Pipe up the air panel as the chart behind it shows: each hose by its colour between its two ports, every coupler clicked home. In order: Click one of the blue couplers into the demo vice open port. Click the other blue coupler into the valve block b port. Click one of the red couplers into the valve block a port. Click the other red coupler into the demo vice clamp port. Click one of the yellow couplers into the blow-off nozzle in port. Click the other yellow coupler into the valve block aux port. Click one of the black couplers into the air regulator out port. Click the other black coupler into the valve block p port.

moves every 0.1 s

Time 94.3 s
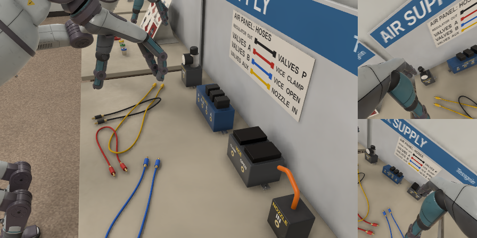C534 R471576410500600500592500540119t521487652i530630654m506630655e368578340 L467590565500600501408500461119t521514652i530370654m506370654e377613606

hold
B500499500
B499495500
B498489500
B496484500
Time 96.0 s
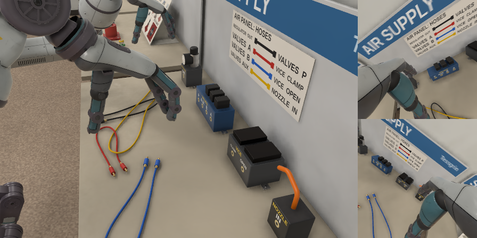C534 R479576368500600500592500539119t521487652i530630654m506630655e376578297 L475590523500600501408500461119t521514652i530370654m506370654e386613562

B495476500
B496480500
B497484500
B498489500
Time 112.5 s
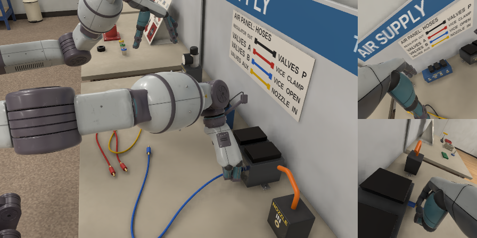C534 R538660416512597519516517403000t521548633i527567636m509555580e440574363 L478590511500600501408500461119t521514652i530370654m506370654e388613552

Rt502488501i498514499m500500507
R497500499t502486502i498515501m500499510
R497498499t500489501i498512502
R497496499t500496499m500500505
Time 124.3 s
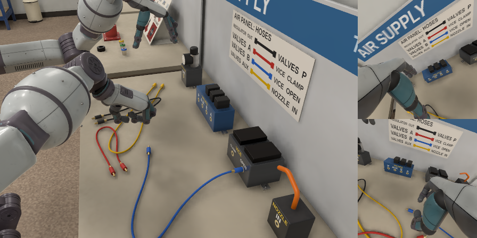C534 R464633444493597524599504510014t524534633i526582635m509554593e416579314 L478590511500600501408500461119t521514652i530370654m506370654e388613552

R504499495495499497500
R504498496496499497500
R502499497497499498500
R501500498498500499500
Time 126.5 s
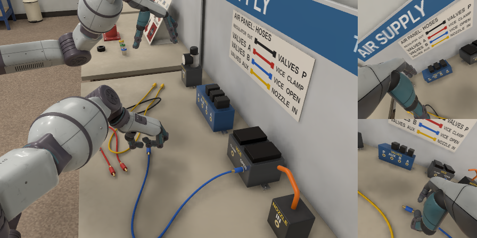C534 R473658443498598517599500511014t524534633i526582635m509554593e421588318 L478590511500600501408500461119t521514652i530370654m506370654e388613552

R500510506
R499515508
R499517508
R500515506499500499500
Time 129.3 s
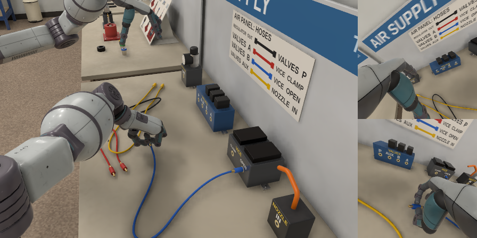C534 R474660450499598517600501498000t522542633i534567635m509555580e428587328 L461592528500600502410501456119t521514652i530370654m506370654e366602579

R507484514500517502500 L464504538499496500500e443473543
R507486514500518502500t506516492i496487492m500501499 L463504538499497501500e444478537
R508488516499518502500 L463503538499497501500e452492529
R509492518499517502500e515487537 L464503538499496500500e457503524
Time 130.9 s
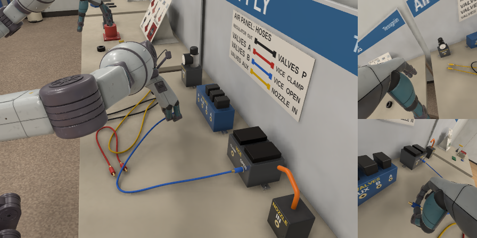C534 R490654483507598519547514413000t527542633i530569636m509556579e445581388 L403598586500600500421500439119t521514652i530370654m506370654e290600609

R509509516501517501500
R508509516501516500500e500504528
R506507514501513500500e498497524
R504504510501509500500e498495518
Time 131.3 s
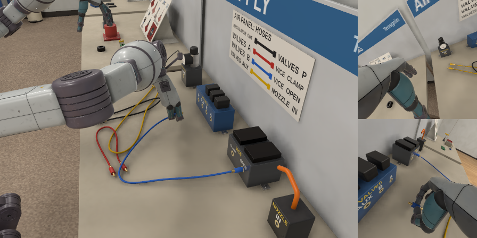C534 R494658490510598519525516405000t527542633i531569636m509556579e446583400 L403598586500600500421500439119t521514652i530370654m506370654e290601609

R503502505501505500500e498494510
hold
R500500500500501500500
hold
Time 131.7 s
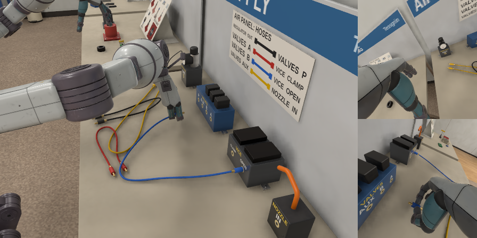C534 R495658491511597519521517404000t527542633i531569636m509556579e445582403 L403598586500600500421500439119t521514652i530370654m506370654e290601609

hold
hold
hold
hold
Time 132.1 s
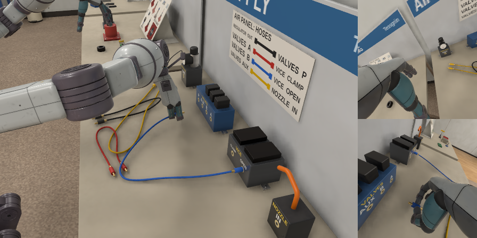C534 R495658491511597519520517404000t527542633i531569636m509556579e445582403 L403598586500600500421500439119t521514652i530370654m506370654e290601609

hold
hold
L500500499
hold
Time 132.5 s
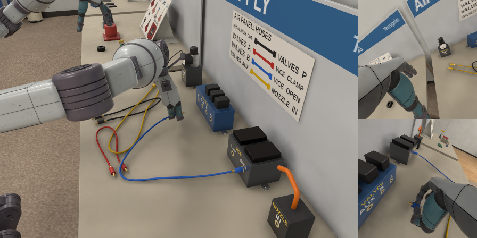C534 R495658491511597519521517404000t528542633i531569636m509556579e445582403 L403598586500600500421500439119t521514652i530370654m506370654e290601609

hold
hold
hold
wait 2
R509502502500503502500
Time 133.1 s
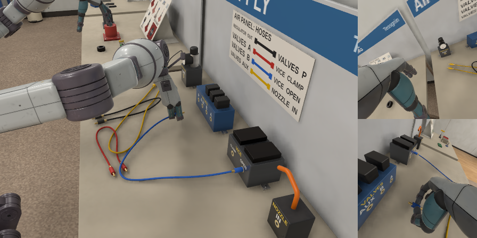C534 R495658491511597519520517403000t528542633i531569636m509556579e445582403 L403598586500600500421500439119t521514652i530370654m506370654e290601609

R519503505500506503500
R529505508500509504500
R535505509499510504500
R531504508499507502500
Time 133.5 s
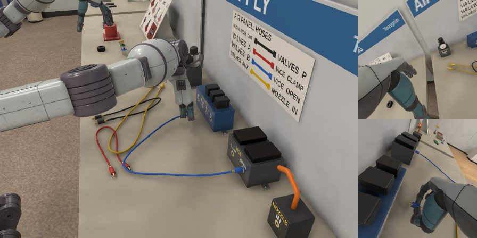C534 R508661495507598517506517402000t528542633i531569636m509556579e444587415 L403598586500600500421500439119t521514652i530370654m506370654e290601609

R523501506500504500500
R513500503
R505499501
hold
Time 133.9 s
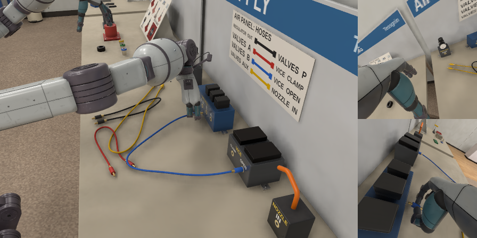C534 R513661496507598517504517402000t528542633i531569636m509556579e443590422 L403598586500600500421500439119t521514652i530370654m506370654e290601609

hold
hold
hold
hold
R501500500
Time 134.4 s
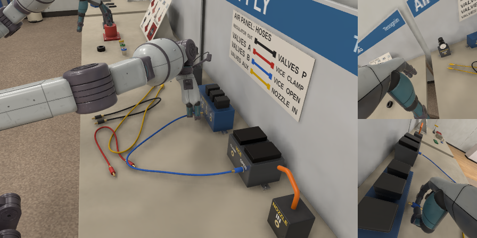C534 R513661496508598517504517402000t528542633i531569636m509556579e443589422 L403598586500600500421500439119t521514652i530370654m506370654e290601609

R502500501
R504500502
R506500502
R507500502500499500500
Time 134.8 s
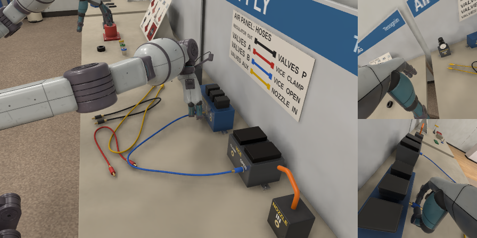C534 R515661497508598517505517402000t528542633i531569636m509556579e443590424 L403598586500600500421500439119t521514652i530370654m506370654e290601609

R508500501500496500500
R508500499500493500500
R506500498500492501500
R504499497500492501500
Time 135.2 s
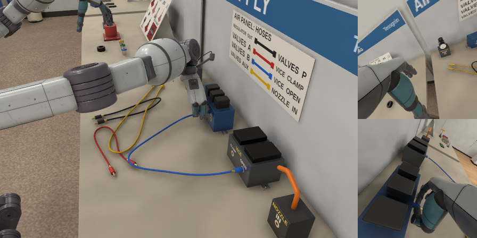C534 R517661497504598518515517403000t527542633i531569636m509556579e443590424 L403598586500600500421500439119t521514652i530370654m506370654e290601609

R503500498500495500500
hold
hold
R504499500500497500500
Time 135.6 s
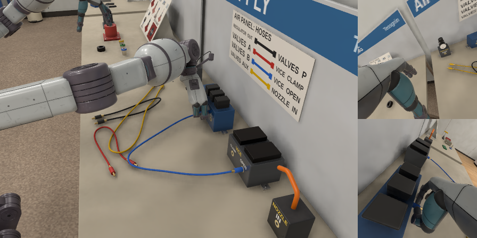C534 R517661496504598518518517403000t527542633i531569636m509556579e443590422 L403598586500600500421500439119t521514652i530370654m506370654e290601609

R505498500500494501500t502512494i499488492
R503499500t501504498i499496498
R499500500500499500500t501500500i501500500
R495501499t501499500
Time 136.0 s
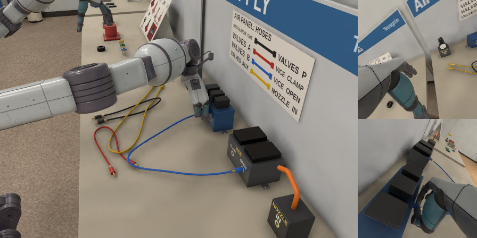C534 R518660496503598518523517404001t527542633i530570636m509556579e443589421 L403598586500600500421500439119t521514652i530370654m506370654e290601609

R491502499i501501500
R489502499t499498500
R490502499t497503499i498497498m500498514
Rt498510497i498490495m500498511
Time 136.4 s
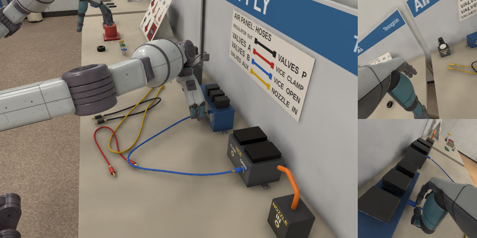C534 R514661495503598518523517404000t526542633i529570635m509554586e444588418 L403598586500600500421500439119t521514652i530370654m506370654e290601609

Rt500515494i500486492m500500504
R501501500t501514493i501487492m500500496
R502501501t501511495i502489494
R503499501m500500496
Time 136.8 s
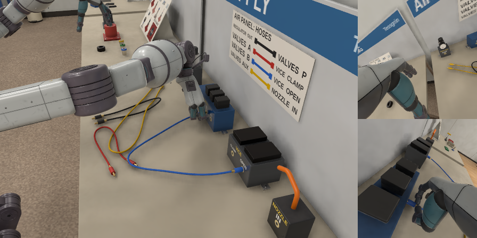C534 R514661495502598518523517404000t526546632i533567635m509554585e444589418 L403598586500600500421500439119t521514652i530370654m506370654e290601609

R505496502t500512494i497488493m500500496
R507497503t501513494i498487493
R507498503i500486492m500501497
R507500502t504514493i503485492
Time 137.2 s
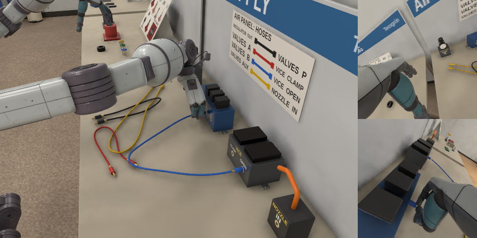C534 R515660496502598518523517404000t523547632i527567635m509555581e444589419 L403598586500600500421500439119t521514652i530370654m506370654e290601609

R509500501
R511500501
R509501501t504515493i504484491m500501499
R508501501
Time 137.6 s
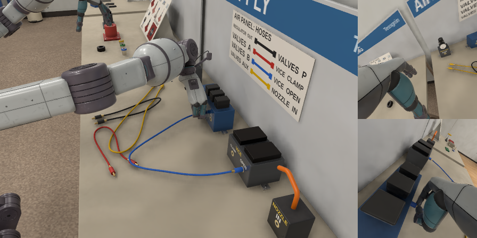C534 R516660496502598518523517404000t522547633i527567636m509555580e443589421 L403598586500600500421501439119t521514652i530370654m506370654e290601609

hold
L503502501
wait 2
R505502501
R502502500
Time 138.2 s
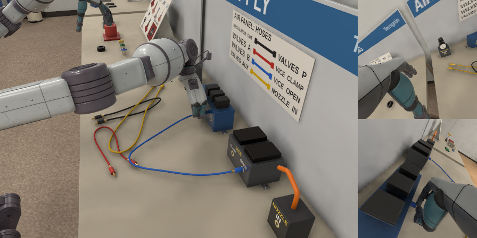C534 R516660496503598518523517404000t522547633i527567636m509556579e443589420 L403598586500600500421500439119t521514652i530370654m506370654e290601609

R500502500
R497502500
hold
R498501500
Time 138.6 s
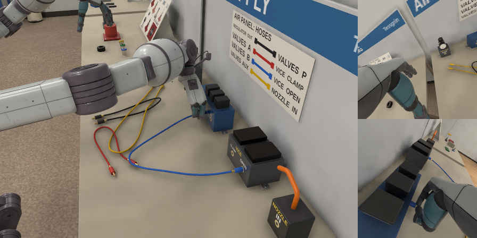C534 R516660496503598518523517404000t523547633i527567636m509556579e444588419 L404598586500600500421500439119t521514652i530370654m506370654e291601609

hold
hold
R500501500t503514492i503487491m500499501
R500501501t502504496i501498496m500498506
Rt501492501i499511499m500501509
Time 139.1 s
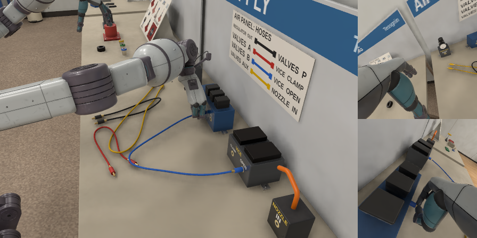C534 R516661496502598518523517404000t524547632i528568635m509554583e443589420 L403598586500600500421500439119t521514652i530370654m506370654e290601609

R499500500t501488501i498514500m500500511
R498497499t500486502i498515501m500500508
R498494497t500493500i499507501
R496490496i500502500
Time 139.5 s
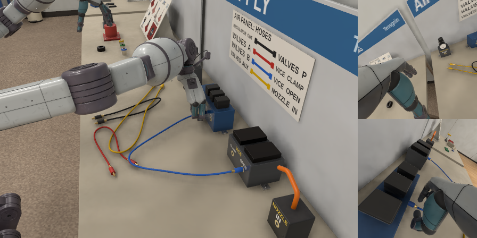C534 R515659495503598518523517404015t524534634i526583635m509555592e444588419 L403598586500600500421500439119t521514652i530370654m506370654e290601609

R492486496
R482484494t500501500
R472484490e501482476 Le499500500
R464486485499503500500e499476473
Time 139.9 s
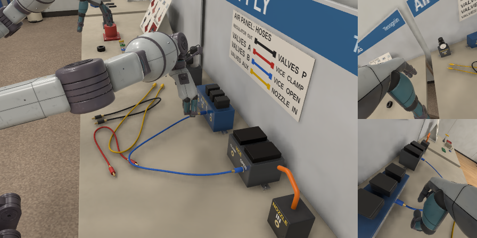C534 R506652492504598518523517404014t524534634i526583635m509555592e444582411 L403598586500600500421500439119t521514652i530370654m506370654e290601609

R459490479499507500500e497473470
R459495472498512499500e497477471
R462498468497516499500e494474475
R464500466497517500500e495479478
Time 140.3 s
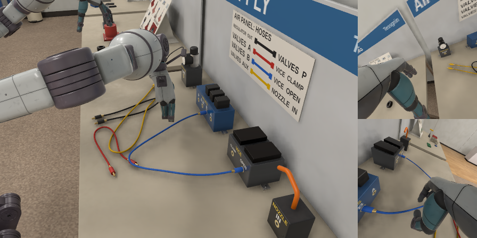C534 R489650479510598514504514401014t524535634i526583635m509555592e443571398 L403598586500600500421500439119t521514652i530370654m506370654e290601609

R465500465496518500500e497489477
R465501464496519500500e498495475
R465500464496519500500e497494475
R465500465495518501500
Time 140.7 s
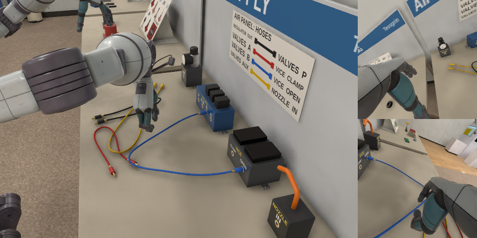C534 R476650465515599507481510402014t524535634i526583635m509555592e441566386 L403598586500600500421500439119t521514652i530370654m506370654e290601609

R465501465495518501500
R467504466495519501500
R469507468495519501500e497500478
R472513472496518502500
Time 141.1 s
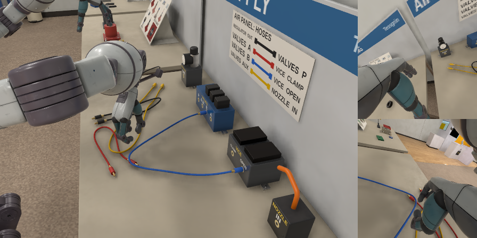C534 R460652448517599495452504412014t524535634i526583635m509555592e440566375 L403598586500600500421500439119t521514652i530370654m506370654e290601609

R477516477496516502500
R484515484497512502500
R491510491498508501500
R496506496
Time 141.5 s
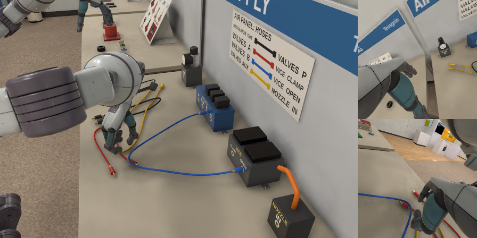C534 R454657442515598489439501421014t524535634i526583635m509555592e440568370 L403598586500600500421500439119t521514652i530370654m506370654e290601609

hold
R500501499
hold
R500500500
hold
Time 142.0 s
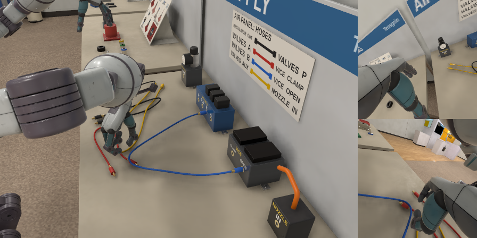C534 R453658441514598489439500421014t524535634i526583635m509555592e440569370 L403598586500600500421500439119t521514652i530370654m506370654e290601609

R500499500500501500500
R500495500500502500500
R499491501500503500500
R497491502500506500500
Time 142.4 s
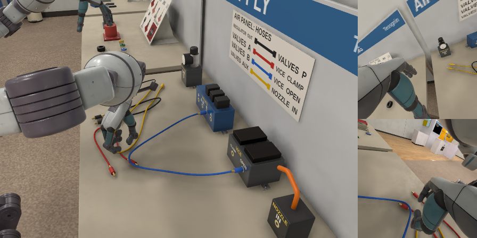C534 R453656441514598489437500422014t524535634i526583635m509555592e440568370 L403598586500600500421500439119t521514652i530370654m506370654e290601609

R495494503500509500500e499496502
R494503504500511501500e501500505
R494513505500510501500
R496516503500507500500
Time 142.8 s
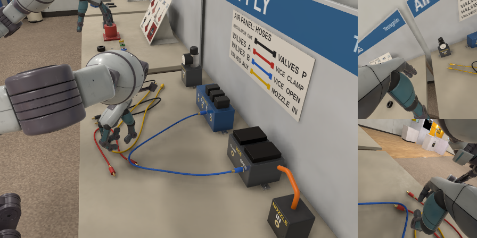C534 R451657443512598487426500432014t524535634i526583635m509555592e440568371 L403598586500600500421500439119t521514652i530370654m506370654e290600609

R498513501500504500500
R499509500
R500507500
R500509500
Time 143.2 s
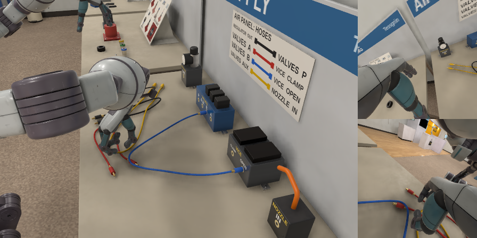C534 R450661443511598486424500435014t524535634i526583635m509555592e441571371 L403598586500600500421500439119t521514652i530370654m506370654e290600609

R500512500
R500513500
R500513500
R500510500
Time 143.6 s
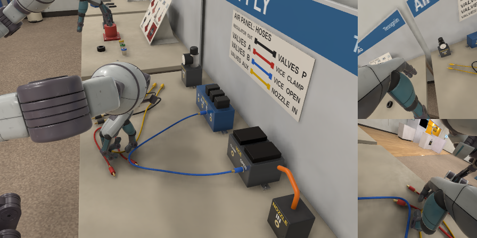C534 R450666443511598486424500435014t524535634i526583635m509555592e442574372 L403598586500600500421500439119t521514652i530370654m506370654e290600609

R500507500t500501500i500498500
R500503500t500504500i500495500
R500502500
Ri501495500
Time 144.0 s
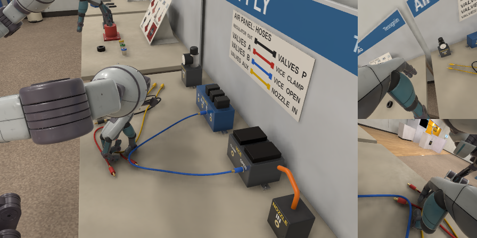C534 R450669443511598486424500435010t524537634i526579635m509555592e442575372 L403598586500600500421500439119t521514652i530370654m506370654e290600609

Rt500502500i501495500
Ri501495500
Rt499502500i500495500
Rt499503500i500495500
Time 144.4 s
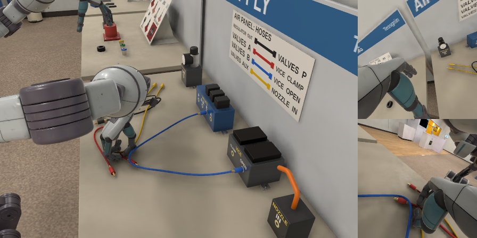C534 R450669443511598486424500435004t524540633i527573635m509555592e442575372 L403598586500600500421500439119t521514652i530370654m506370654e290600609

Rt500504500i501495500
Rt500504500i500495500
Rt500504500i500495500
Rt500504500i501495499
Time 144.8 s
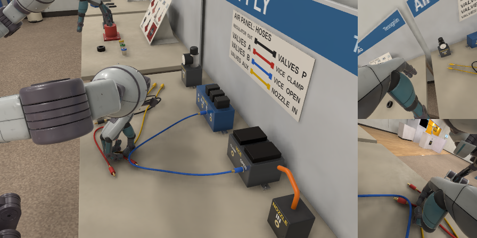C534 R450669443511598486424500435000t524545633i528567636m509555592e442575372 L403598586500600500421500439119t521514652i530370654m506370654e290600609

Rt500504500i501495499
Rt500504500
R500499499t500501499i500498499
R499497500500501500500t501508496i501492495m500500498
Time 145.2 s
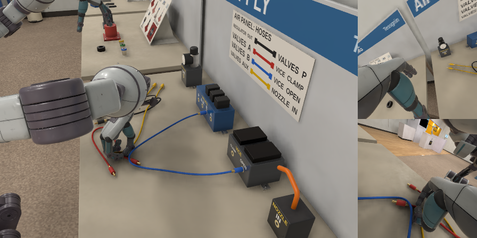C534 R450668443511598486424500435000t524546634i528565636m509555592e442575372 L403598586500600500421500439119t521514652i530370654m506370654e290600609

R497494501500503500500t502514493i503487491m500499496
R494493503500506500500t502514493e498493500
R489495506500510500500t501509495i502490494m500500496
R486499508500512500500t501508496i502492495m500500496
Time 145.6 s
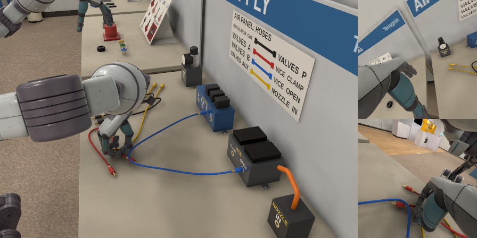C534 R447666445510598485418500443000t524546633i528565636m509554588e442573372 L403598586500600500421500439119t521514652i530370654m506370654e290601609

R488503506500511500500m500500496
R492505504500508501500t501509496i502491495m500500496
R496505502t501508496i501492495m500500496
R499504501501501500500t501507496i501493495
